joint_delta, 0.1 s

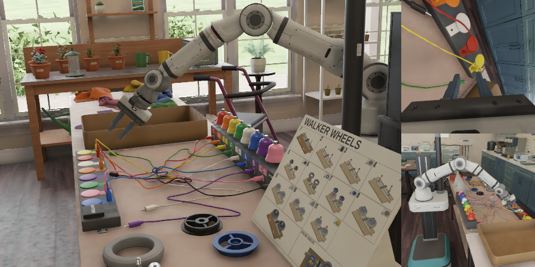R joints -68 56 69 20 14 -108, 355 770 903, 17 64 -75, 31 69 66, 34. Torso joints 492. Base. Camera -1252 827 1302, 95 -20 -26, -22 -97 -4

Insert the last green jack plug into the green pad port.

R496503488284506465500 B500500500
